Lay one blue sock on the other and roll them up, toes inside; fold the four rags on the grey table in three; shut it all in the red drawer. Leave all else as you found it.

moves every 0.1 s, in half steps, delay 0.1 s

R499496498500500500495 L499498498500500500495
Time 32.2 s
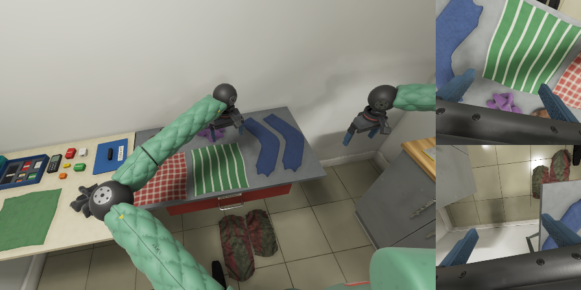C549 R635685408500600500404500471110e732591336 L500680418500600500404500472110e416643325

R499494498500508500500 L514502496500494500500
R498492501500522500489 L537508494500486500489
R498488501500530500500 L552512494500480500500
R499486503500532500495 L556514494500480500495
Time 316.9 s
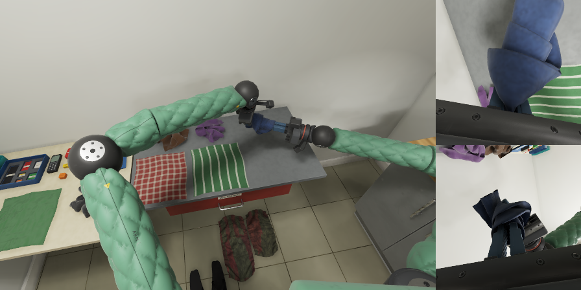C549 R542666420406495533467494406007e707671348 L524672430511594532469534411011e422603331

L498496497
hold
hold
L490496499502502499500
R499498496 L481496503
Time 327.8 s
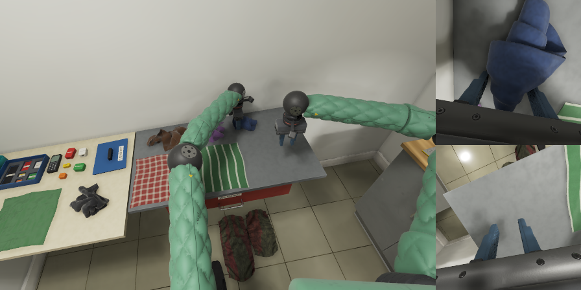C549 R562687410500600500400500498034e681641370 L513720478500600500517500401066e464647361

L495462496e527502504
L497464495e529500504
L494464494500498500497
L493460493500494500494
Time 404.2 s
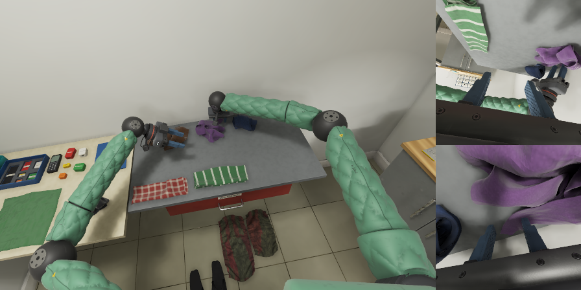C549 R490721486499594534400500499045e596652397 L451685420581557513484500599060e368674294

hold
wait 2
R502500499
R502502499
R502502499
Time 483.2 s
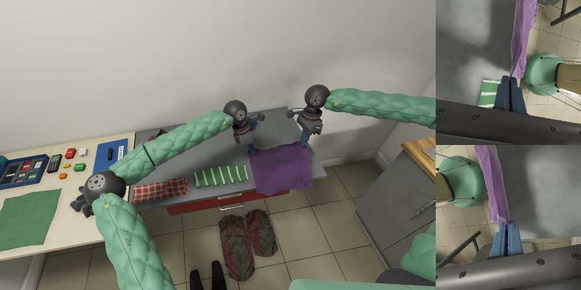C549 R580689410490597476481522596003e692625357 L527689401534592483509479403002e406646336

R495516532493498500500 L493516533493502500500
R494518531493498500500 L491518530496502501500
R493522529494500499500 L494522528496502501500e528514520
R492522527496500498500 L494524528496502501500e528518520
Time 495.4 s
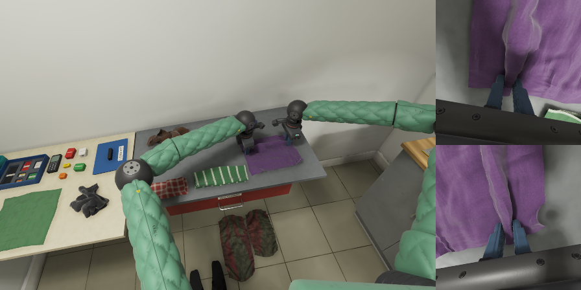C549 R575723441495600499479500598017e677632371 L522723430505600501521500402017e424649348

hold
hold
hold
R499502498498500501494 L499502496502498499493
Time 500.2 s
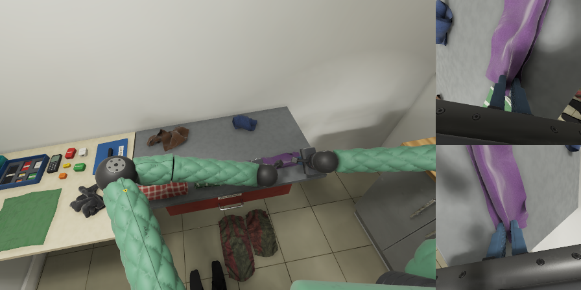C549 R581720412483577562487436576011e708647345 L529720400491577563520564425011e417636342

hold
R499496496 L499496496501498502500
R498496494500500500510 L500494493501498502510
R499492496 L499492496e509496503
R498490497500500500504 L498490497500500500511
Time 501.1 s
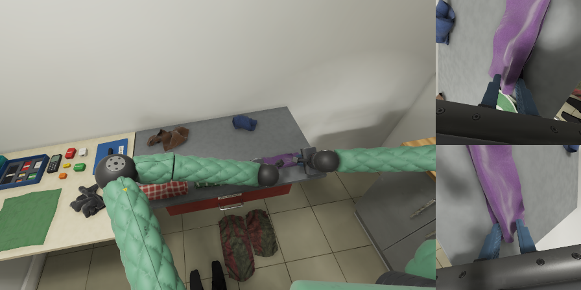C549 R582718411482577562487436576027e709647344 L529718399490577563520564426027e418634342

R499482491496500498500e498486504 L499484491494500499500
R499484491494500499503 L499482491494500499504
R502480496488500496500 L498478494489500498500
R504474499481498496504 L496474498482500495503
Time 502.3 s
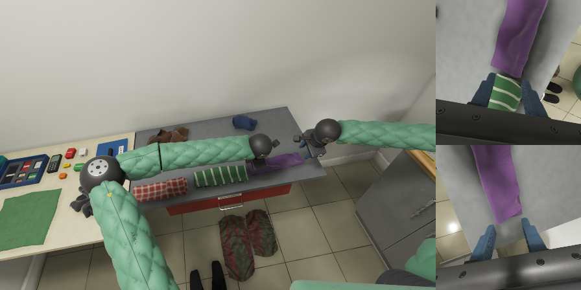C549 R584704411488595530482468593045e706637345 L527704398498595532523532408045e412629337

R501496497
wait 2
L498498497500500500500
hold
L496500498e505500504
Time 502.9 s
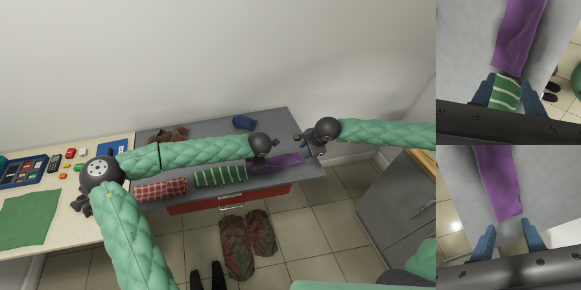C549 R584703410489595529482470593045e706636346 L527703398498595531522531408045e412629336

Le505500504
hold
hold
R478488500499500506500 L472490502504490495500
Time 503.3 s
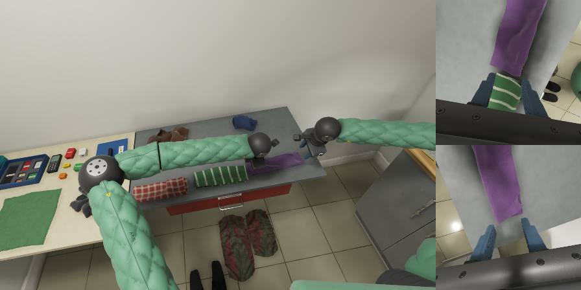C549 R584703410489595529482470593045e706636346 L527704398498595531522531408045e412628336

R460478501496500512500 L443482504511478491500
R451474499496500515500 L431480505511474488500
R452474501496502515500 L434482506511476488497
R456476503494502516500 L433482508511476488500
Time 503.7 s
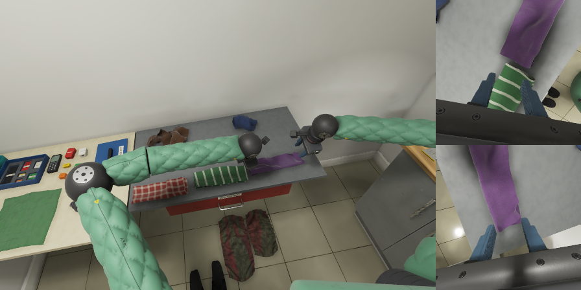C549 R577700411482595527484470594045e703635348 L517701399499593536536534413045e403629330

R456478503494500516500 L435482507511476488500
R453476502494500516500e478490522 L435480507511474488500e453510459
R453474502496502515500e476488521 L434480506511474488500e456508460
R452472501496502515500e478492522 L432480507511474488500e458514458
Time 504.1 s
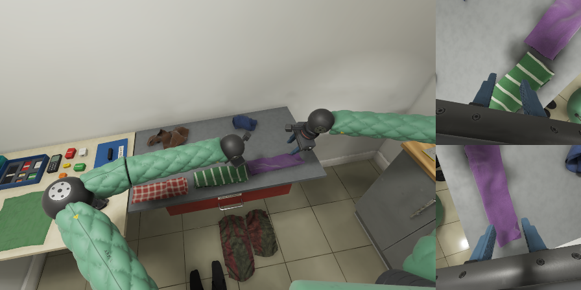C549 R568696412471593522488473596045e700633352 L503698401500590544555537425042e391631320

R451476499494500516500e477496523 L431482508511474488500e458518458
R450480504495500518500 L424488512512474489497e457524457
R444482506495502518500 L415494516512474489500e457526454
R443484504494502516500 L413496517511474488500e459526453
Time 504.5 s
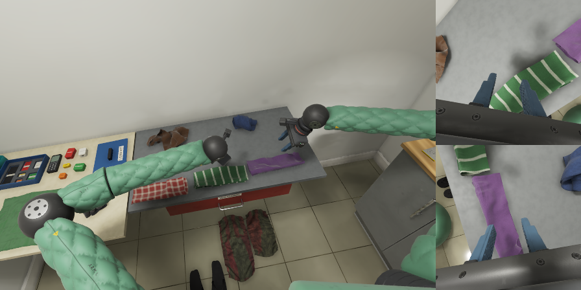C549 R557691413459589519492476597045e696631355 L487695403499586552572537441042e381633309

R441484506495502518500 L408494518513474487500e460530450
R441484506495502518500 L410496517513474487500e464532454
R441484506495500518500 L410496517513472487497e468528456
R442482507495500518500 L413496517511474488500
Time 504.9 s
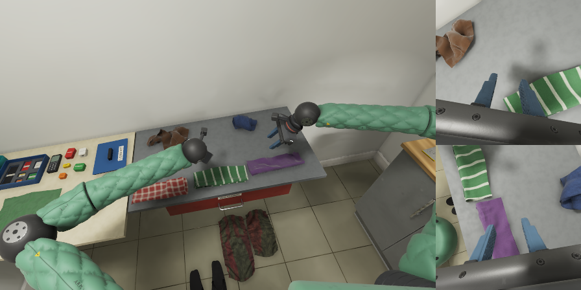C549 R544688414449584516496480598045e690631361 L467694408496581559585533460039e371639296

R442482507495502518500 L408494518511474488500
R443484504494502516500 L410494517513474487500
R443484504494500516500 L412496516514474488500e478526464
R444484506495500518500 L410496517512472489500e482522469
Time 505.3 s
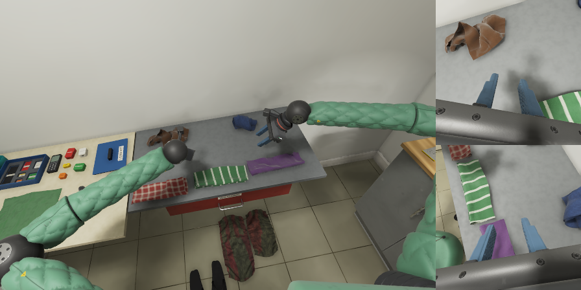C549 R531685416438578512500484599045e684632366 L447694412491576564594527481036e364644286

R441482506495502518500 L411498518511472488497e485522474
R435486507493502519500 L423508525511474488500e490526485
R429488509494502521500 L435518532512476489500e497526499
R429490509494502521500 L437524535512476489500e502526506
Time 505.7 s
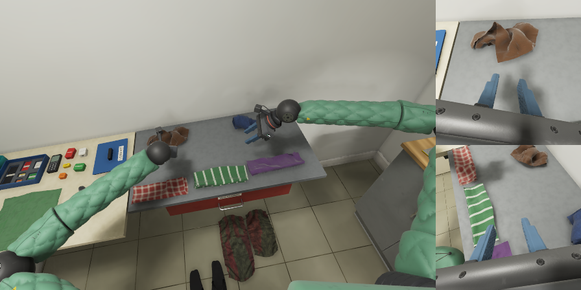C549 R518682418429570509502489599045e676633372 L428695417485572568598518503033e361648278

R426486508493502519500e443518538 L435524536512476489500
R428486507493502519500e443518538 L436522533509478489500
R427484506494500521500e445524537 L437520532511476488500
R428490507494500521500 L437526532512476489497
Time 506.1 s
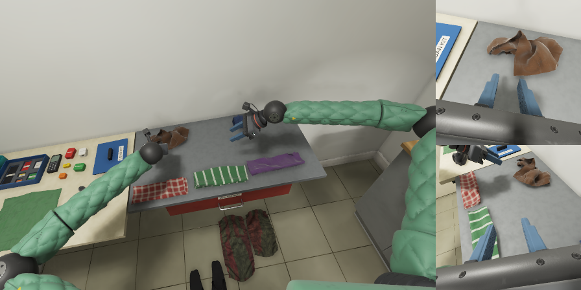C549 R501680421420559507505495600045e666636379 L414700425478568570597509521033e360652278

R432488509493502519500 L441522534511478491500
R460492505496502512500 L464512519506486494500
hold
hold
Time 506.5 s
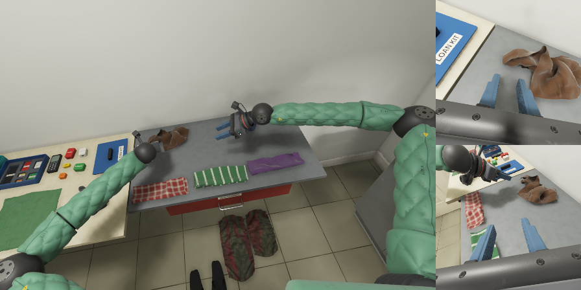C549 R488679422413549505505500600045e657640384 L402706432473565571593500536030e361657280

hold
hold
hold
hold
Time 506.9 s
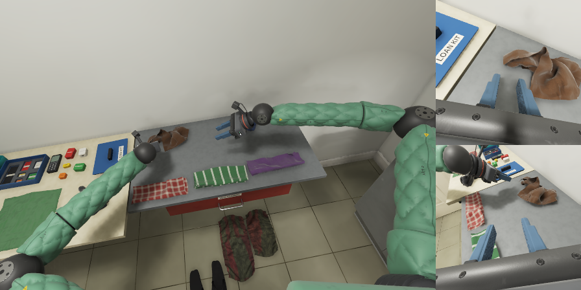C549 R488678422413548505506499600045e657641384 L402705431472564571593500537030e360657279

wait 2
L502496499
hold
R503498498 L506496501
R505498497 L507494500
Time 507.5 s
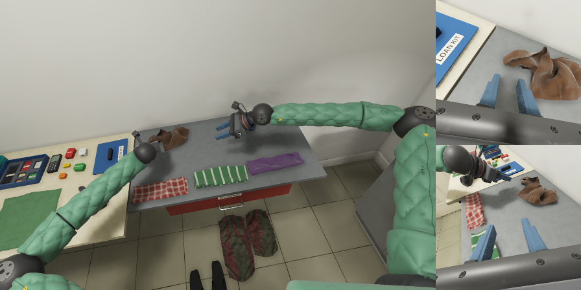C549 R488678422413549505506499600045e657641384 L402706431472565571593500537030e360657279

hold
hold
hold
L501498502496502491500
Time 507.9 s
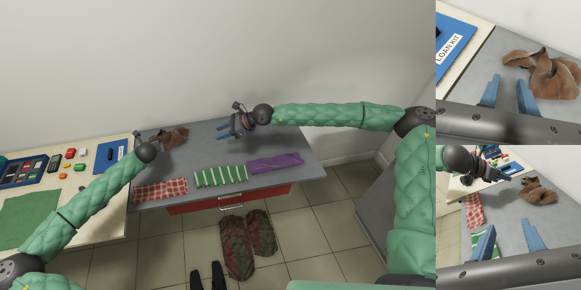C549 R488678422413549505506499600045e658641384 L403705431472565571593500536030e361657280

L503502505492504481500
L503502505492504477500
L503500505491504475500
L505498504491506475500
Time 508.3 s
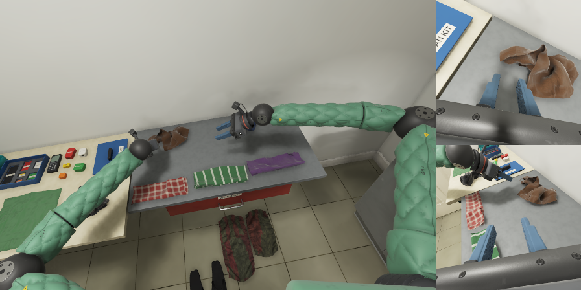C549 R488678422413549505506499600045e658641384 L403707433483572568593489535030e361658280

L505500504491506475500
L503500505491506475500
L503500505489504476500
L505500504489504476500
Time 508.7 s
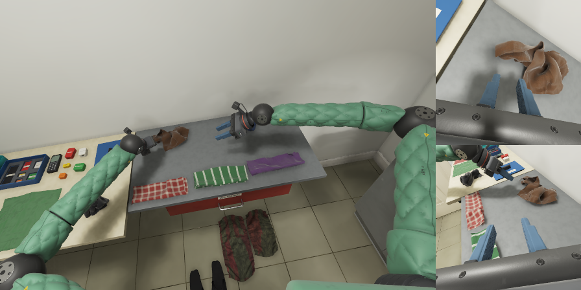C549 R488678422413549505506499600045e658641384 L403707434501578563591474532030e361659280

L505500504491506475503
L505498504492506477500
L505500504490504478500
L510504508490504478500
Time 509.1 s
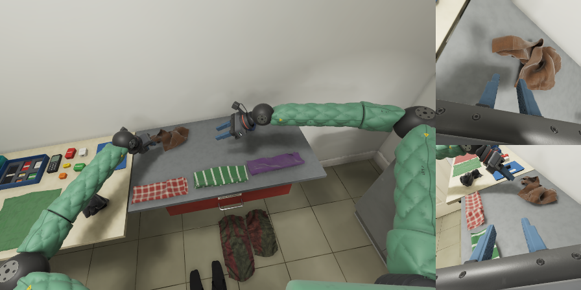C549 R488678422413549505506499600045e658641384 L404708435518581556586460531033e361661281

L513510513491506475500
L513512513492506477500
L515512512490504478500
L516510513490504478500
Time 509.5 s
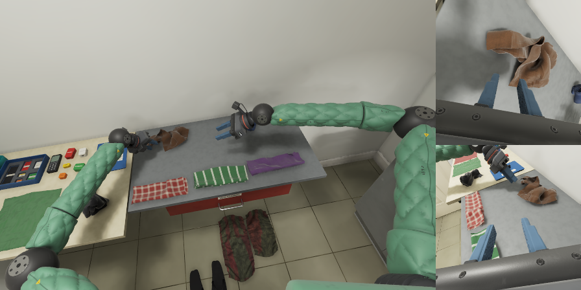C549 R488678422413549505506500600045e658641384 L406711438534580549579447532033e363665285

L515510512492504477500
L514512510492504477500
L515512512489504476500
L514510514489506476500
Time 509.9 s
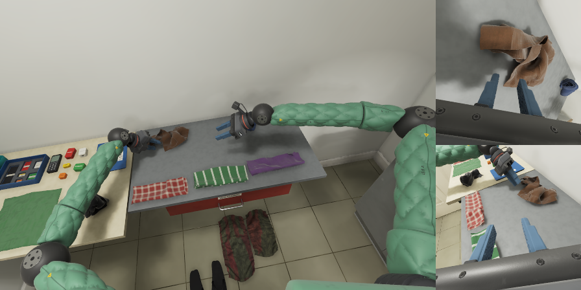C549 R488678422413549505506499600045e658641384 L409714441550576542569436534033e366671291

L513508513493506478500e527524544
L509504506496502486500e519514528
Le513512520
hold
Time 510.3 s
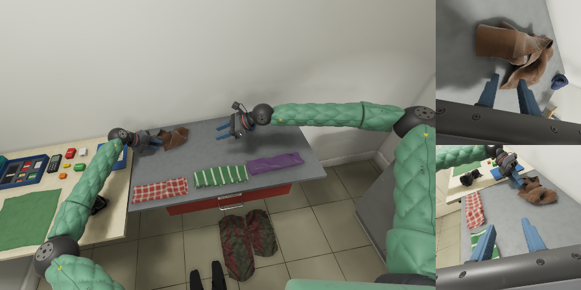C549 R488678422413549505506500600045e658641384 L411717443561571536561429536033e369674296

hold
L508502497
L515506497
L518506495
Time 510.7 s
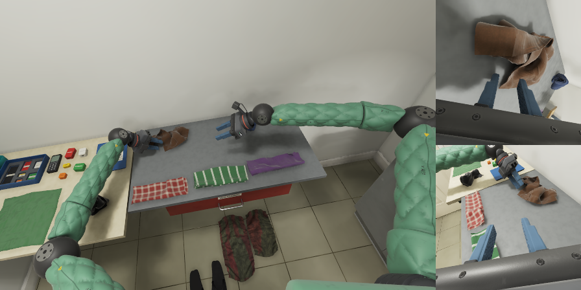C549 R488678422413549505506499600045e658640384 L412717443561571536561429536033e369675296

L518504495
L516500499
L516498506
L517496508
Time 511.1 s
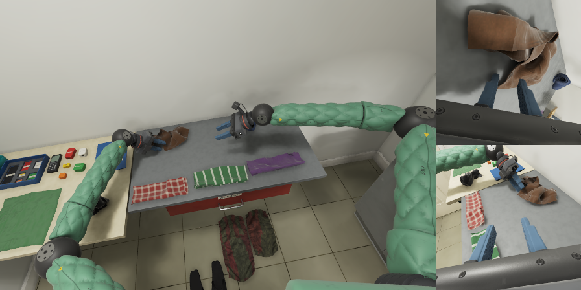C549 R488678422413549505506499600045e658640384 L415718443561571536561429536033e369676296

L516496506
L516496506
L516496506
hold
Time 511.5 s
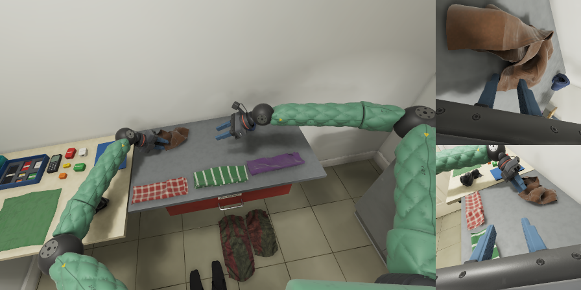C549 R488678422413549505506499600045e658640384 L418719445561571536561429536033e371676298

L504496499
L502496499
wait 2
L499498498
L497498499
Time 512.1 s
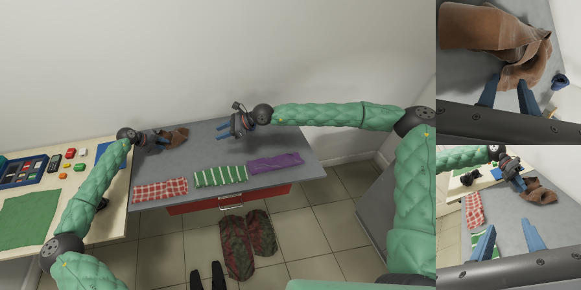C549 R488678422413549505506499600045e658640384 L419718445561571536561429536033e371676299

L494498499
L493500500
L495500503
L497500507
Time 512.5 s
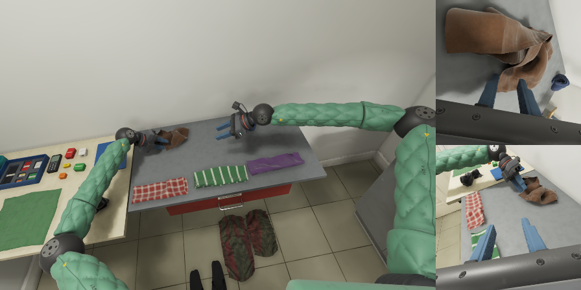C549 R488678422413549505506499600045e658640384 L417719445561571536561429536032e371676299

L498500508
L500500507
L504500507500500500500
L509500506
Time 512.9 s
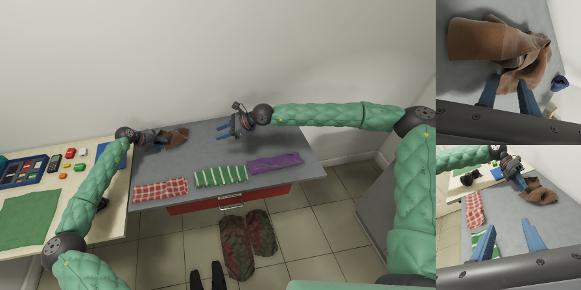C549 R488678422413549505506499600045e658641384 L416719447561571536561429536032e372676300

L512500507
L513500506
hold
hold
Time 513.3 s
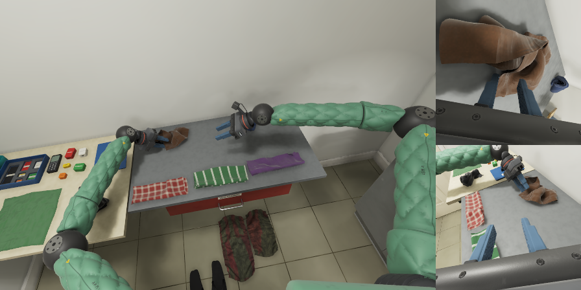C549 R488678422413549505506499600045e658641384 L418719448561571536561430536033e373676301

hold
L509500499497502507500
L512500497493502514503
L514500496489500517500
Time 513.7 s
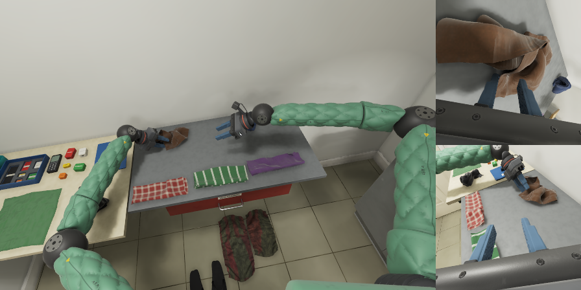C549 R488678422413549505506499600045e658641384 L418719448558574534564433537033e373675302

L513498494489500517504
L510498493491500516500
L510496493489500517500
L506498494489500519500
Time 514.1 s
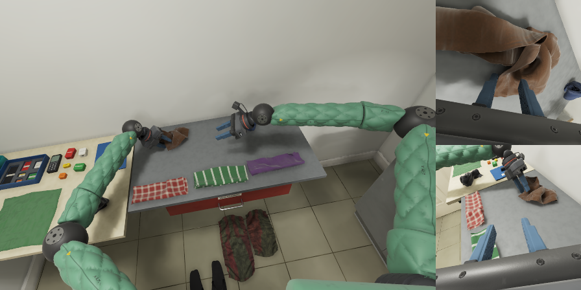C549 R488678422413549505506500600045e658641384 L420719447548583528571444542036e375669305

L507498496487500523504
L508502497486500526500
L508500497488500525500
L505500497487500523500
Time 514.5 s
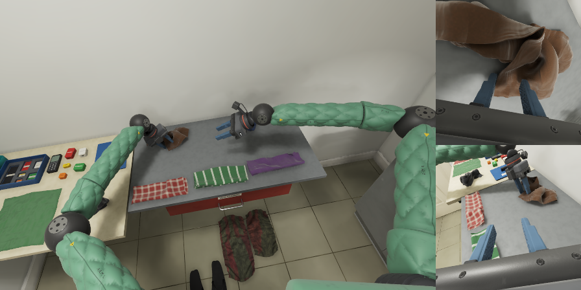C549 R488678422413549505506500600045e658640384 L421720447533592520580462546041e378663310

L507500496487500523500e537474545
L505502497487500521500
L503502498489500519503
L502502499489500519500
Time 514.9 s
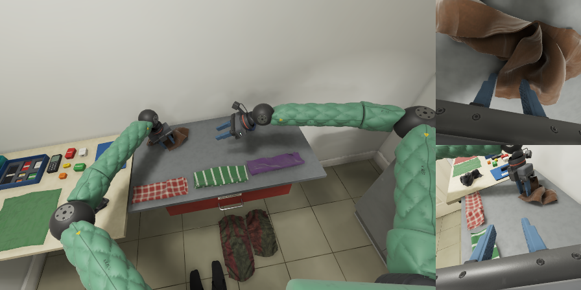C549 R488678422413548505506500600045e658641384 L422721446518598510585479549041e383656316

L503502501489500519500
L504502499489500519500
L503500498491500518500
R501496497 L501500497495500511500
